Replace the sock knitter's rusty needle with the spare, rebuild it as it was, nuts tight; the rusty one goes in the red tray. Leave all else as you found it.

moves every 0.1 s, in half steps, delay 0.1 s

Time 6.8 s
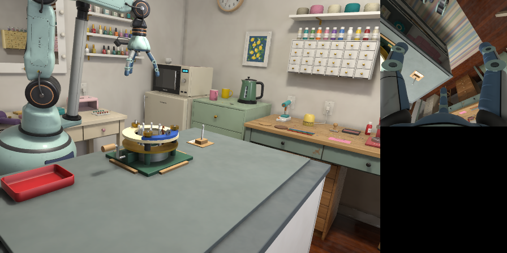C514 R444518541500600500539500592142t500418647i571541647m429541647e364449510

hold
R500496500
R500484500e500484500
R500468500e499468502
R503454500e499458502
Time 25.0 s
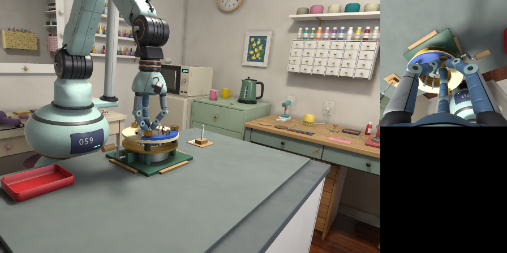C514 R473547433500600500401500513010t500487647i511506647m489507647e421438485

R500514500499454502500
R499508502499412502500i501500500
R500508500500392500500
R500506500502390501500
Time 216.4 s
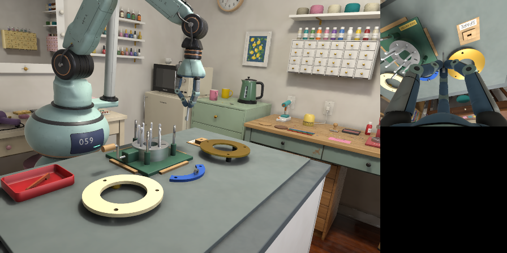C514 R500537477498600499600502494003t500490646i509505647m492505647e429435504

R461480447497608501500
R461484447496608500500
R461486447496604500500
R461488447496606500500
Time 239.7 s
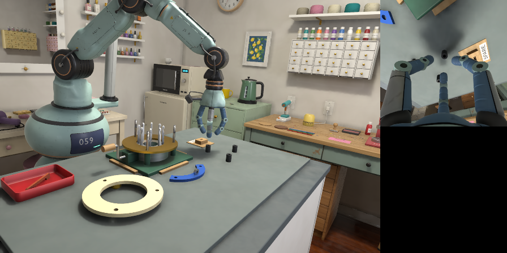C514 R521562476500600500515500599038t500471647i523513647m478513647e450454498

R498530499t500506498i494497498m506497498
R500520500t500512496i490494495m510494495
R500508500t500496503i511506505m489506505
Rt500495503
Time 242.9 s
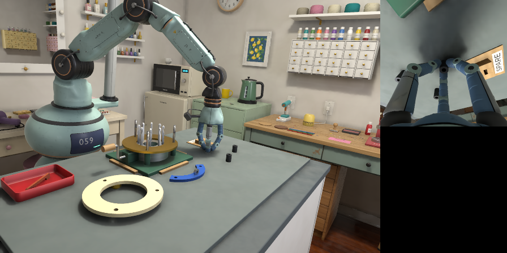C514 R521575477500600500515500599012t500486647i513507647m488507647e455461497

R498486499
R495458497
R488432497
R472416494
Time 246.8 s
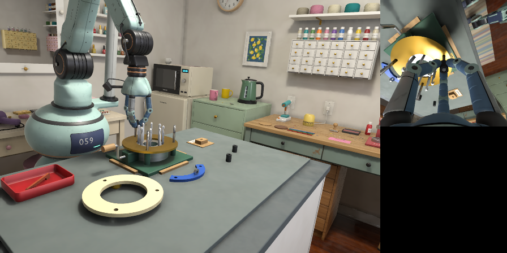C514 R458554463500600501515500599012t500486647i513507647m488507647e412428499

hold
hold
R500512500
R500524500
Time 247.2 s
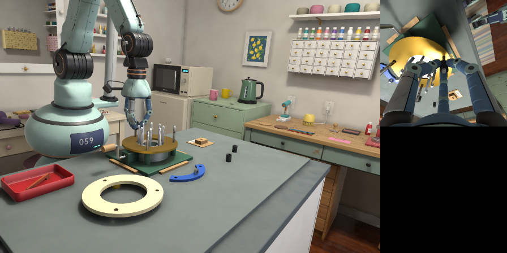C514 R458555463500600500515500599012t500486647i513507647m488507647e412428499

R500528500
R500526500
R499520502
R500512500
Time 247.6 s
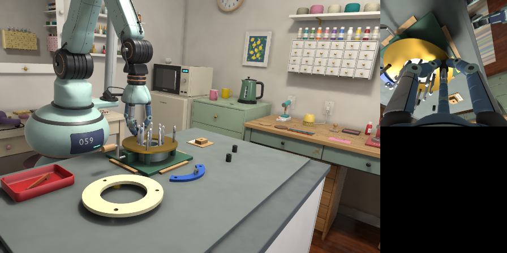C514 R458561463500600500515500599012t500486647i513507647m488507647e416430496

hold
hold
Rt500490500i508504500m493504500
Rt500484499i510506499m490506499
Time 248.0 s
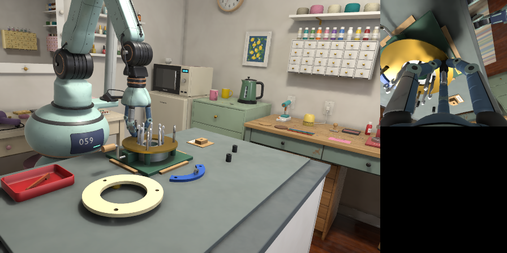C514 R458562463500600500515500599012t500486647i513507647m488507647e416431496

Rt500486497i509506498m490506498
Rt500494500i506504500m493504500
Rt500503501i500501501m499501501
Rt500505502i498499501m502499501
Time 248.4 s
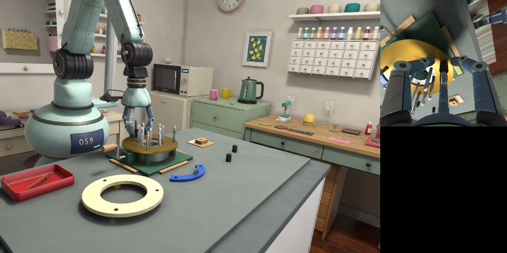C514 R458562463500600500515500599037t500471645i522512646m478512645e417431496

hold
Rt500502500
hold
Rt500501500
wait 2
R500480500t500498500i502501500m498501500
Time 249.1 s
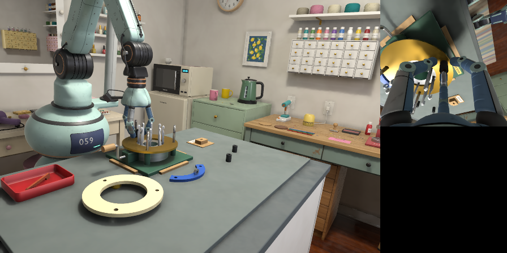C514 R458562463500600500515500599030t500477647i520511647m480512646e416431496

R500460500
R499452502t500498500
R500452500
R501452498
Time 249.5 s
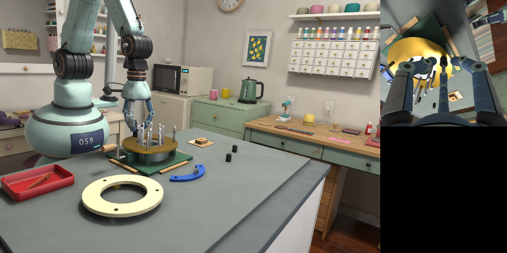C514 R458555463500600500515500599034t500475647i522512647m478512646e412428499

R506454501
R533466509500502500500
R567480513500504500500
R591494518500504500500
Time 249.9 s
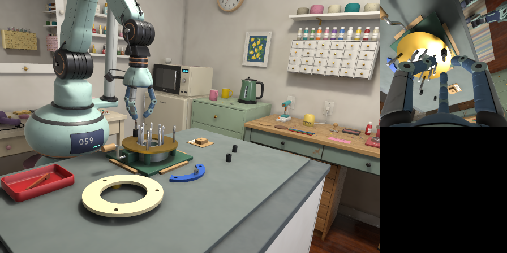C514 R461546464500600500516500599034t500475647i522512647m478513646e409426503

R601500520500506500500
R605504522
R607508521501504498500
R605512520501506498500
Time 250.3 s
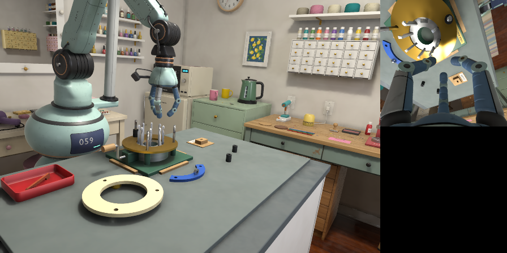C514 R481545468499600500519500598034t500475647i522512647m478513646e420431501

R601512520501506498500
R603514521501506498500
R605518522501506498500
R603522521
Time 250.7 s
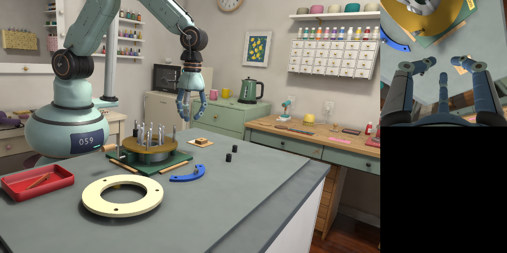C514 R504548472499600500524500597034t500475647i522512647m478513646e435440499

R603524521501504498500
R601528520501506498500
R599532519499506497500
R594542517498506499500
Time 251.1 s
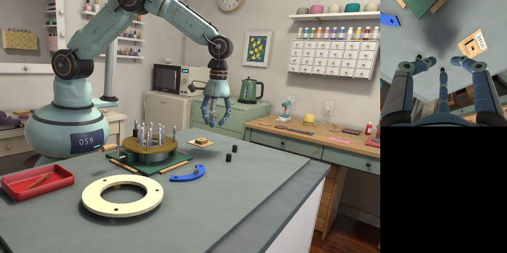C514 R526553477499600501527500596034t500475647i522512647m478513646e451454499

R587550518
R563556511501504498500
R537550506501506498500
R516532503
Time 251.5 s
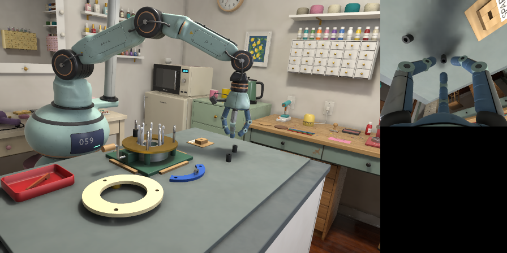C514 R544563480499600500531500595034t500475647i522512647m478513646e464474500

R506512501
R501500498499500497500
hold
R500500500
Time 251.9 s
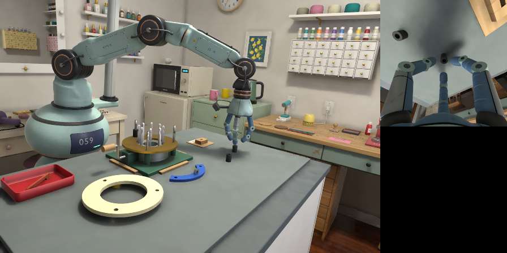C514 R546567481500600500532500595034t500475647i522512647m478513646e466478500

R500502500
hold
hold
R499508502
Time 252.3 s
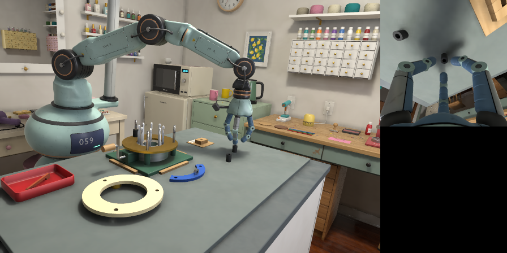C514 R546567481500600500532500595034t500475647i522512647m478513646e466478500

R499516502
R499522502
R500524500
R500526500
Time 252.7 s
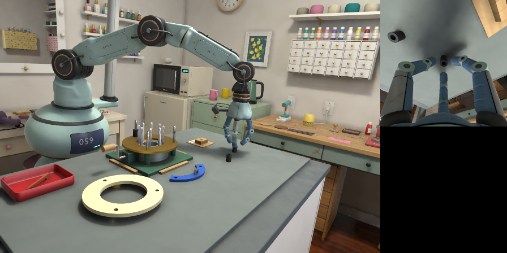C514 R546570481500600500532500595034t500475647i522512647m478513646e466479500

R500526500
R500520500
R500512500
hold
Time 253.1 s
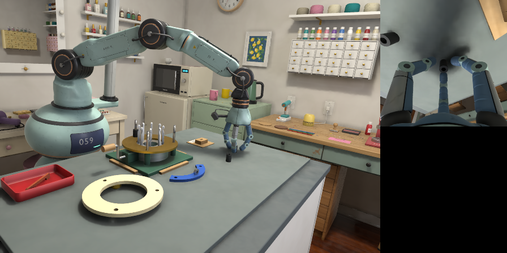C514 R546575481500600500532500595034t500475647i522512647m478513646e467481500

hold
R500500500
hold
Rt500510500i491495500m509495500
Rt500512500i490494500m510494500
hold
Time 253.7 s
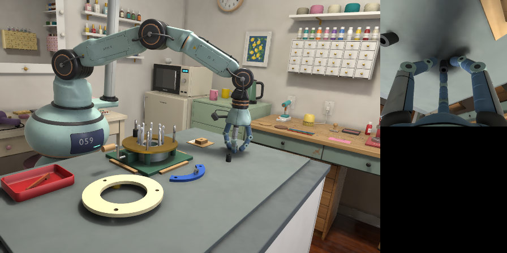C514 R546576481500600500532500595025t500480647i518510647m482510647e467482500

hold
Ri497499500m503498500
Rt500503499i495498499m505498499
Rt500504498i494497497m506497498
Rt500505497i492496496m507497497
Rt500505497i491496495m508496496
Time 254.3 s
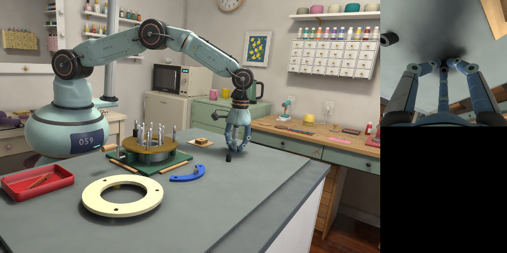C514 R546575481500600500532500595013t500486647i513507648m487507648e467482500

Rt500505497m509496495
hold
hold
hold
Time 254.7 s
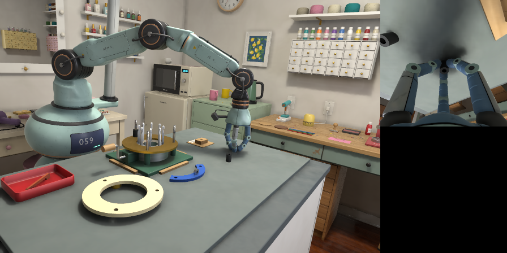C514 R546576481500600500532500595012t500486646i513507647m487507647e467482500

R500494500
R496486498
R480468491
R458450481
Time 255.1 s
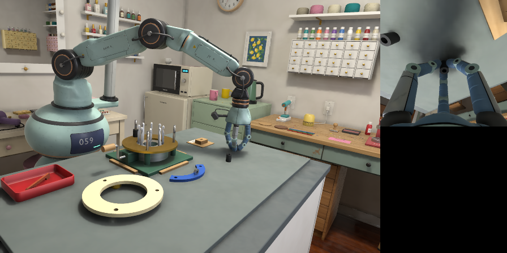C514 R546574481500600500532500595012t500486646i513507647m487507647e467481500

R439440470
R427440467
R420442463
R420446463
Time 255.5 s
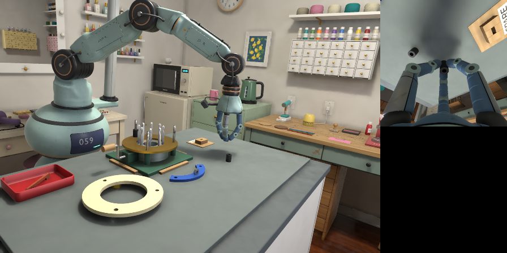C514 R534563475501600500532500595012t500486646i513507647m487507647e458464497

R419448461
R416452462
R415456461
R415458461
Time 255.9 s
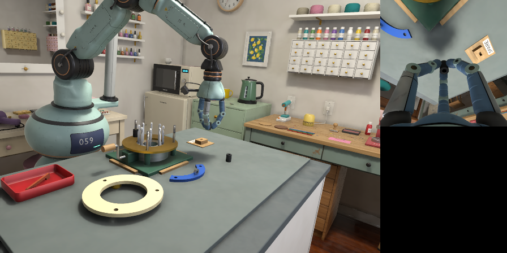C514 R516551467501600500532500595012t500486646i513507647m487507647e444449495

R415464459
R415470459
R430490466
R449508477
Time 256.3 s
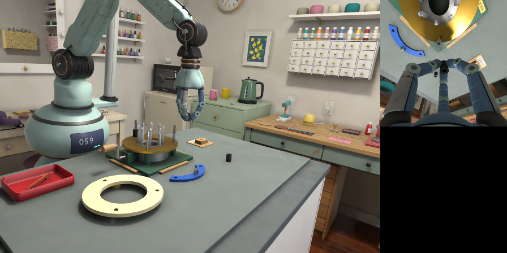C514 R498544458501600500532500595012t500486646i513507647m487507647e431439494

R473510487
hold
R498502499
hold
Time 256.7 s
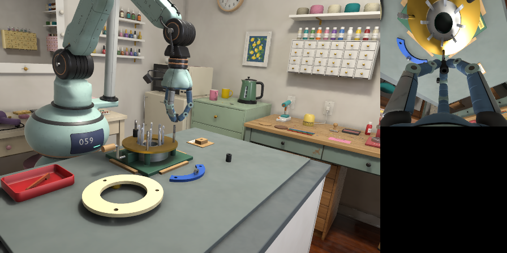C514 R490545455500600500532500595012t500486646i513507647m487507647e427437494

hold
hold
R500504500
R500510500
R501510498
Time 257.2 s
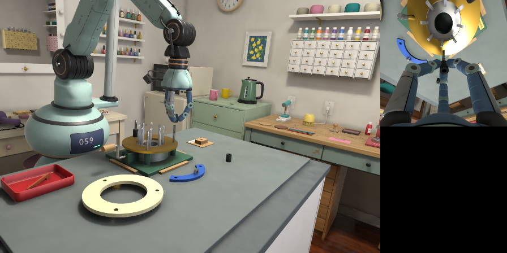C514 R490545455500600500532500595012t500486646i513507647m487507647e428437493

R501508498
R500510500
R500512500
R500508500
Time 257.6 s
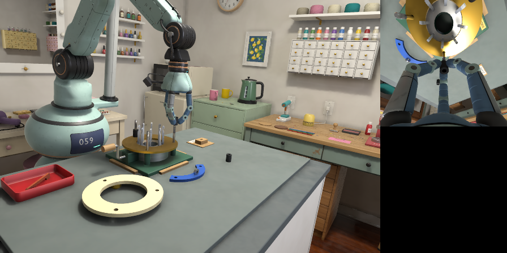C514 R490548455500600500532500595012t500486646i513507647m487507647e429438493

hold
hold
hold
R500514500
R500528500
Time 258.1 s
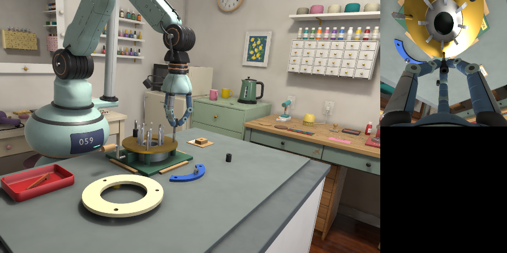C514 R490549455500600500532500595012t500486646i513507647m487507647e429438493

R500532500
R500528500
R500518500
hold
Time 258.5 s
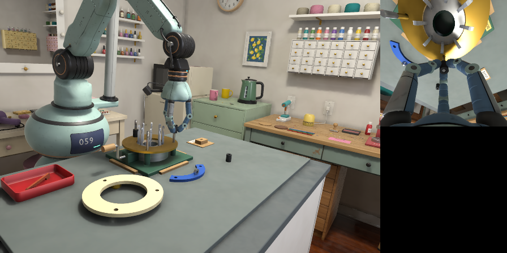C514 R490554455500600500532500595012t500486646i513507647m487507647e431440491

hold
hold
R500512500
R500524500
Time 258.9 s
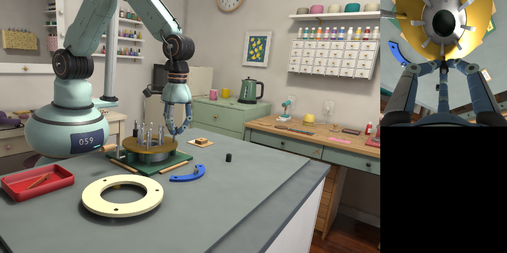C514 R490556455500600500532500595012t500486646i513507647m487507647e432441491

R500528500
R500526500
R499520502
R500512500
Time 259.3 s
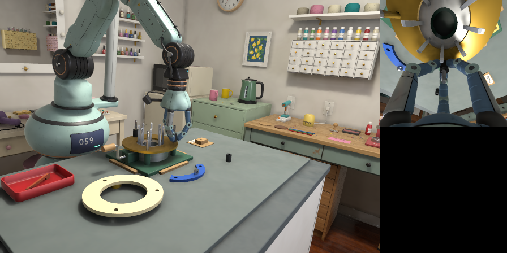C514 R490561455500600500532500595012t500486646i513507647m487507647e434443489

hold
R500502500
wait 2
Rt500488500i510506500m490506500
Rt500484499i509505499m491505499
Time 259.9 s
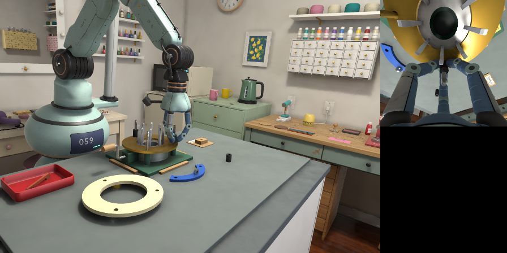C514 R490562455500600500532500595013t500486646i513507647m487507646e434443489

R500502500t500484498i509505498m491505498
Rt500496500i504503500m495503500
Rt500504501i500500501m499500501
Rt500507502m501499502
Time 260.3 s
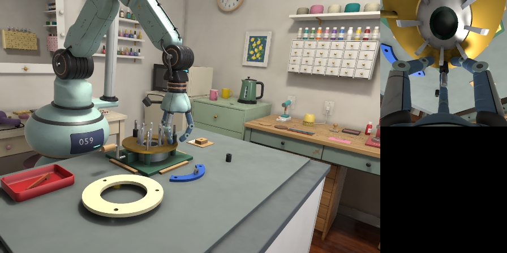C514 R490562455500600500532500595037t500471645i522513645m478512645e434444489

Ri498499501m502499501
hold
hold
Rm501500500
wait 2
R500480500t500497500i502501500m498501500
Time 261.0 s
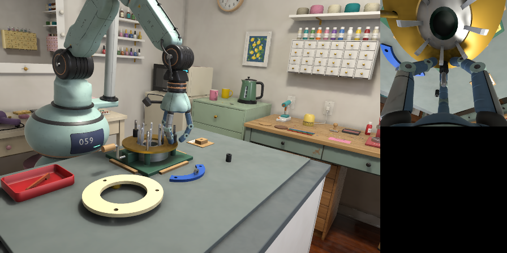C514 R490562455500600500532500595030t500477647i520512647m480511647e434444489

R500458500
R500448500t500498500
R500450500
R500452500
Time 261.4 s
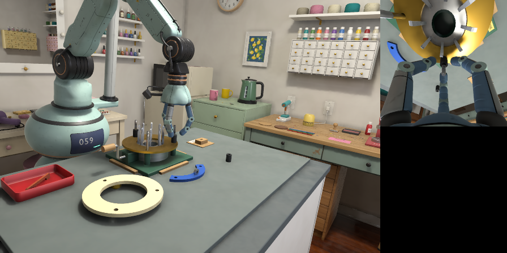C514 R490555455500600500532500595034t500474647i522512647m479512647e431441491

R504452500
R528466502500494500500
R556482502500488500500
R579504501500484500500
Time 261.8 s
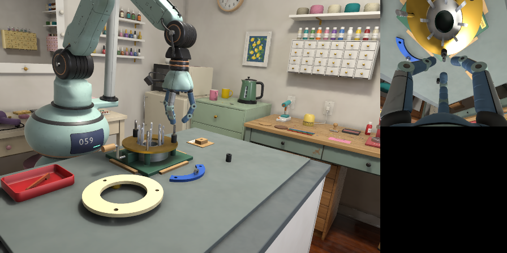C514 R493546455500600500531500595034t500474647i522513647m478513647e429438493

R590520501500484500500
R593530503500484500500
R591534502500484500500
R590538501501484498500
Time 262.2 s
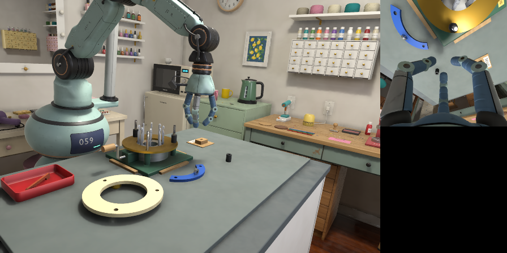C514 R511548455499600500520500598034t500474647i522513647m478513647e441449491

R585544502499484497500
R581550502499484497500
R573552503498486499500
R554552503501486498500
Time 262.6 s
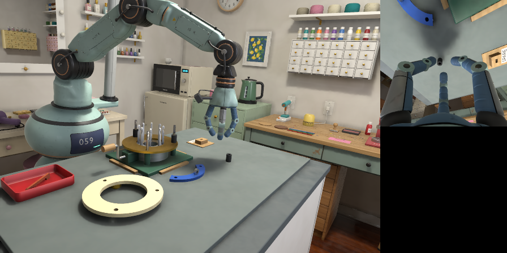C514 R529558456499600500507500600034t500474647i522513647m478513647e455466488

R533546500501486498500
R516528499
hold
R500502500
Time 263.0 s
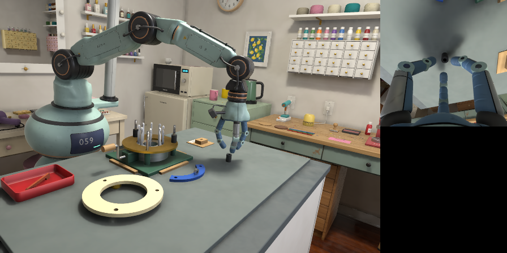C514 R538567456499600500499500600034t500474647i522513647m478513647e462479488

hold
R500500500500498500500
hold
R500500500
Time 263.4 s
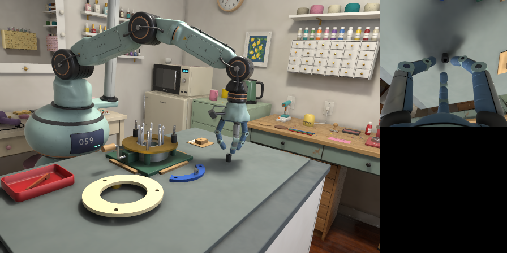C514 R538567456500600500498500600034t500474647i522513647m478513647e462478488

hold
R500502500
R497508501
R494516504
R496522505
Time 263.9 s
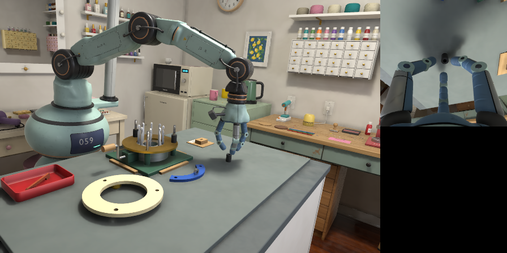C514 R538568456500600500498500600034t500474647i522513647m478513647e462479488

R499526502
R500526500
R501524498
R500518500
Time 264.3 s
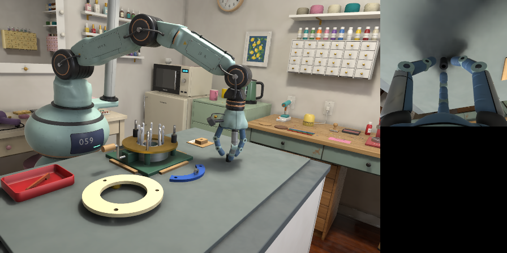C514 R537573457500600500498500600034t500474647i522513647m478513647e462480487

R500512500
R500506500
hold
hold
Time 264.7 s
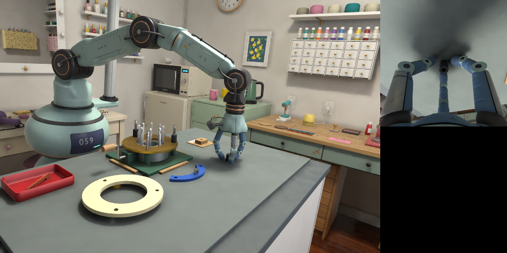C514 R537576457500600500498500600034t500474647i522513647m478513647e463482487

Rt500511500i492495500m508495500
Rt500512500i490494500m510494500
hold
hold
Ri497498499m503498499
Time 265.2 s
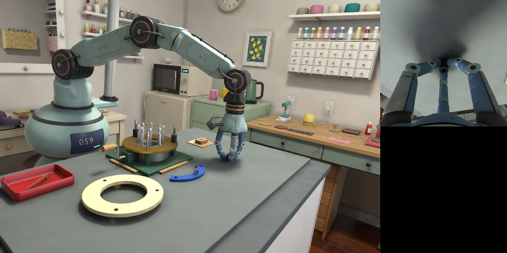C514 R537576456500600500498500600015t500485647i514508647m486508647e463482487

Rt500503499i495497498m505498498
Rt500505498i493497497m506497498
Rt500506498i492496496m508497497
Rt500506498i491495496m509496497
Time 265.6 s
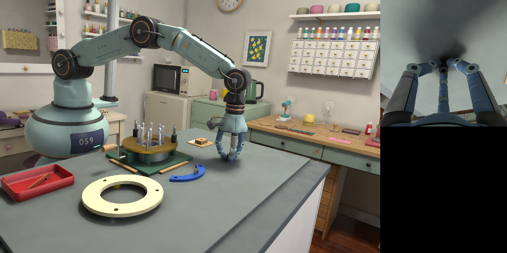C514 R537576456500600500498500600014t500485647i513508647m487507647e463482487

Rt500507497i491495495m510496496
hold
hold
R500496500
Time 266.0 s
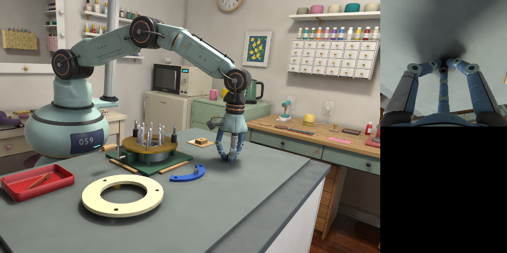C514 R537576456500600500498500600012t500486647i513508647m488508648e463482487

R498486499
R490458498
R479432493
R460420486
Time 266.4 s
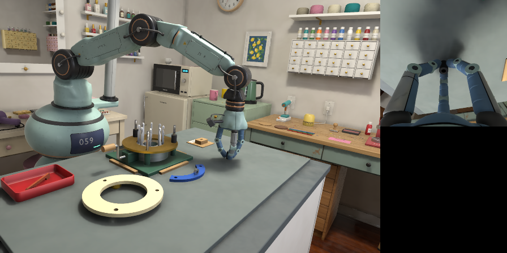C514 R536572456500600500498500600012t500486647i513508647m488508648e462478487

R442422478
R428432474500500500500
R421440470
R416448468
